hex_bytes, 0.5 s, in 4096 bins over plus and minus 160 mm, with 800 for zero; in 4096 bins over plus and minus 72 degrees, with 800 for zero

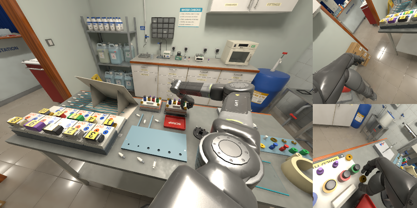R 227 508 608, 0 100 0, 97 0 26, 28, tips 14 25 124, 24 68 125, 6 69 125, -10 40 66, -22 39 60. L -543 154 -301, 0 100 0, 75 0 -67, 96, tips 15 12 123, 21 -106 124, 4 -106 125, -13 -107 122, -28 -104 102. Base. Head -48 38. Camera 584, 1 62 79, 100 -1 0

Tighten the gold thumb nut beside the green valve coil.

8087F57F27F68033FFC948118408058007CE8007FF7BF800800800800800800800800805800800800800000800800800800800800800800800800800800800800800800800800800800
